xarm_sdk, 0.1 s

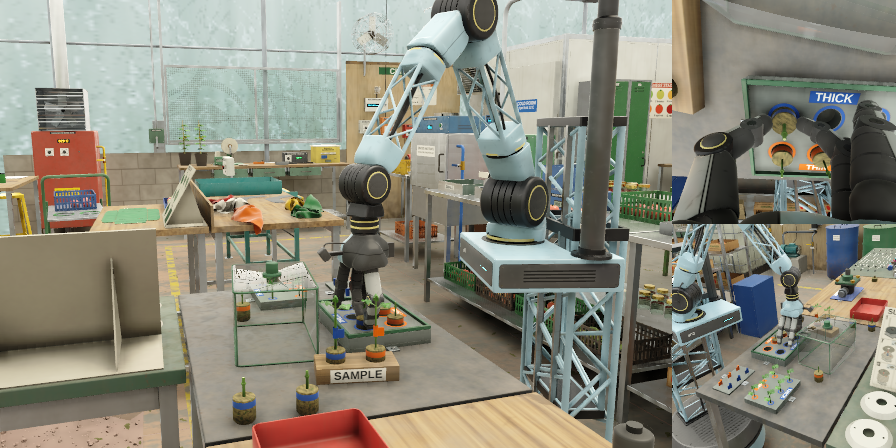R 475 332 60, 0 0 -100, 29 -96 0, 30, tips 0 -28 176, 30 103 173, 0 26 178, -30 95 176. Base. Camera 549 1517 451, -1 -99 -16, -100 1 -1
arm.set_servo_cartesian([475.5, 332.2, 60.0, -179.9, 0.2, 16.8])
arm.set_gripper_position(168)
arm.move_thumb(0.0, -27.5, 175.7)
arm.move_index(30.3, 103.1, 173.3)
arm.move_middle(0.0, 26.0, 177.8)
arm.move_ring(-30.3, 95.3, 175.9)
base.move(0.0, 0.0, 0.0)

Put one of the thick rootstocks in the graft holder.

arm.set_servo_cartesian([474.7, 331.8, 57.8, -179.9, 0.2, 16.8])
arm.set_gripper_position(88)
arm.move_thumb(0.0, -20.1, 173.7)
arm.move_index(30.3, 108.2, 169.8)
arm.move_middle(0.0, 15.2, 174.2)
arm.move_ring(-30.3, 95.4, 175.8)
base.move(0.1, 0.0, 0.0)
